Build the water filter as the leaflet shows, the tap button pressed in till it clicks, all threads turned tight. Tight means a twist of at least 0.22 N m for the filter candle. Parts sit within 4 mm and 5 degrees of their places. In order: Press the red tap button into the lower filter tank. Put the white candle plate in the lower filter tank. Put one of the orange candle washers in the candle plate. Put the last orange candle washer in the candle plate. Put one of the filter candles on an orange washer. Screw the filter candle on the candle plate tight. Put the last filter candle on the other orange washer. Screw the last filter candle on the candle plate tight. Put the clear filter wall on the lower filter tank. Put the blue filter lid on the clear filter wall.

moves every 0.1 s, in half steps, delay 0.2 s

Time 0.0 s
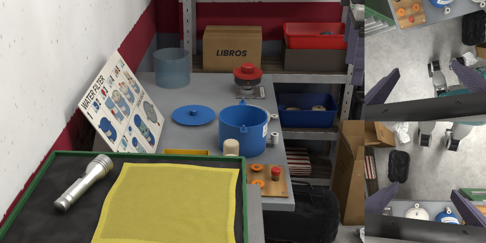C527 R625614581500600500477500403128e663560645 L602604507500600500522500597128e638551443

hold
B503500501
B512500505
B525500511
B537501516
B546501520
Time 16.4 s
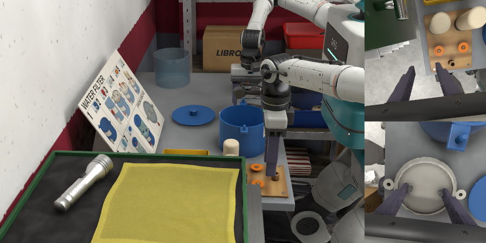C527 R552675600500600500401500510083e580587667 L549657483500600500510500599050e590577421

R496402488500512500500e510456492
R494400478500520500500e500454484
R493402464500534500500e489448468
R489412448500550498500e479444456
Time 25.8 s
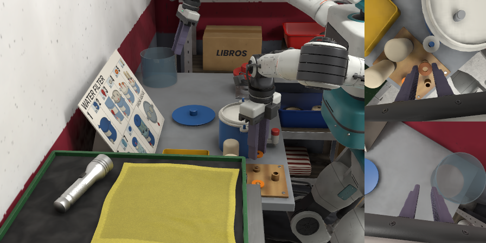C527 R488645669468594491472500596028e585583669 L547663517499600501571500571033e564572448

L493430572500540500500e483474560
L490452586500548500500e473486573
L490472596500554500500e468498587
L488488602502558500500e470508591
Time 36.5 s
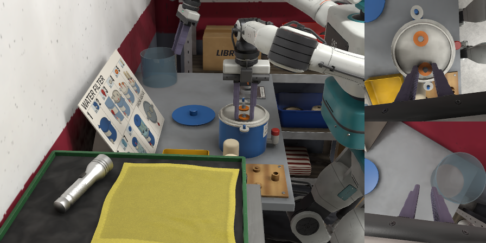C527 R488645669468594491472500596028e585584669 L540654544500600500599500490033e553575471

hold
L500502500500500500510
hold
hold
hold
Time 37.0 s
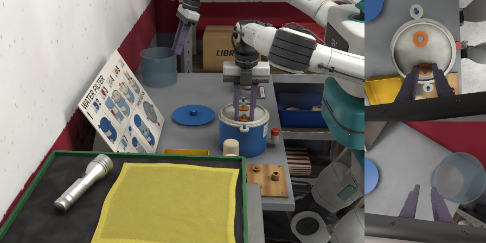C527 R488645669468594491472500596028e585584669 L540655544500600500599500490042e553575471

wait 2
L500482500e506484500
L498462494500498500519
L489450474500488500500
L477454448500478500500
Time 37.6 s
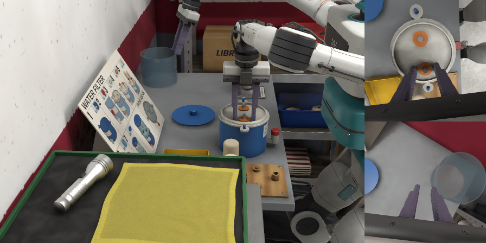C527 R488645669468594491472500596028e585584669 L540652544500600500599500490043e554572471

L465474425500468500500
L460498413500462500500e523502434
L462518417500464500500e521508440
L469528431500470500500e515514454
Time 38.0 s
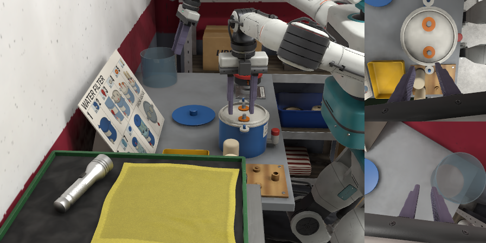C527 R488645669468594490472500596028e585584669 L535645531500600500600500509062e559571458

L481530458498482500500
L490528480498492500500
L496518494
hold
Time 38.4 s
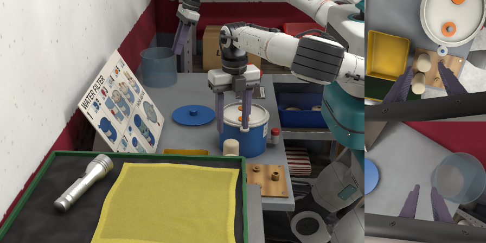C527 R488645669468594491472500596028e585584669 L529650519500600500596500528062e561574451

hold
hold
hold
L500516500
L500536498
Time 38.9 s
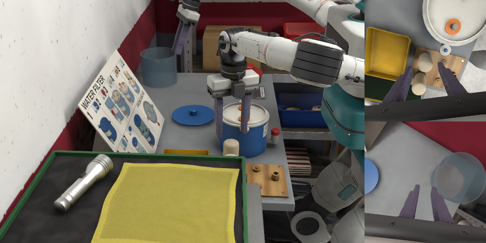C527 R488645669468594491472500596028e585584669 L529652518500600500596500528062e561575451

L500548498
L500550500
L498542500
L498532500
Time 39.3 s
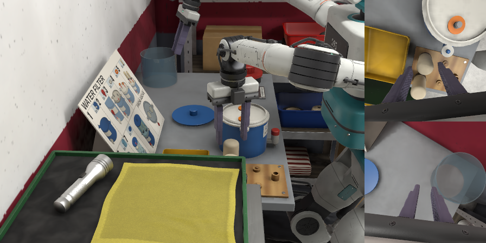C527 R488645669468594491472500596028e585584669 L528660518500600500596500528062e559579451

L500516500
Le502494500
hold
L500500500500500500476
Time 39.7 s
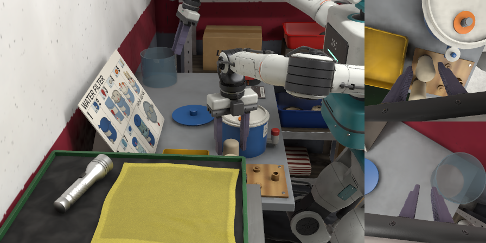C527 R488645669468594491472500596028e585584669 L528666518500600500596500528062e558581451

hold
hold
hold
hold
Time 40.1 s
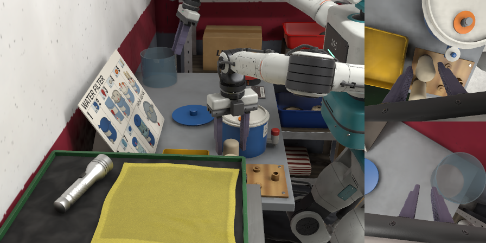C527 R488645669468594491472500596028e585584669 L528666518500600500596500528051e558580452

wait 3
L500480500
L500458500500498500500
L500432504500496500500
L502414508500490500500
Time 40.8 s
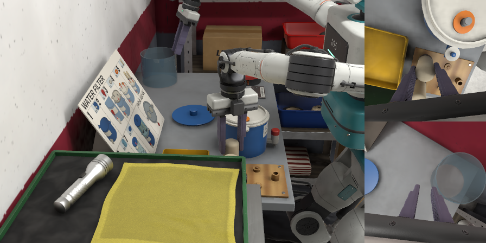C527 R488645669468594491472500596028e585584669 L528663518500600500596500529043e559579451

L506404518500476500500e514450514
L509404530500462500500e513444526
L515416544500444500500e509446538
L519432554500428500500e507450548
